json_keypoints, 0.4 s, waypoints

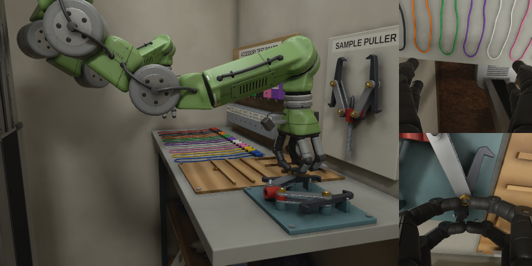R 570 -265 42, 7 0 -100, -7 100 0, 8, tips 18 -12 130, 18 12 131, -18 7 128, -18 -7 129. L 393 355 119, 0 0 -100, 0 -100 0, 126, tips 18 74 147, 18 -74 147, -18 -74 147, -18 74 147. Base. Camera 153 -828 259, 30 94 -18, 95 -31 -1
{"right": {"points": [562.6, -265.3, 162.2, 571.4, -278.6, 42.5, 569.6, -251.1, 42.4], "thumb": [18.3, -11.7, 130.1], "index": [18.4, 11.9, 130.6], "middle": [-18.4, 6.7, 128.4], "ring": [-18.4, -6.7, 128.6]}, "left": {"points": [393.4, 355.0, 238.9, 393.2, 282.0, 118.8, 393.2, 428.1, 118.9], "thumb": [18.4, 74.0, 146.6], "index": [18.4, -74.1, 146.5], "middle": [-18.4, -74.1, 146.5], "ring": [-18.4, 74.1, 146.5]}, "base": [0.0, 0.0, 0.000]}

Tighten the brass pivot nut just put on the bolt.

{"right": {"points": [558.5, -273.3, 160.5, 555.3, -285.9, 40.8, 571.1, -273.1, 40.7], "thumb": [18.3, -8.2, 128.6], "index": [18.4, 6.3, 127.6], "middle": [-18.4, 7.1, 128.8], "ring": [-18.4, -7.4, 128.2]}, "left": {"points": [393.5, 355.1, 238.8, 393.3, 282.1, 118.7, 393.3, 428.2, 118.8]}}
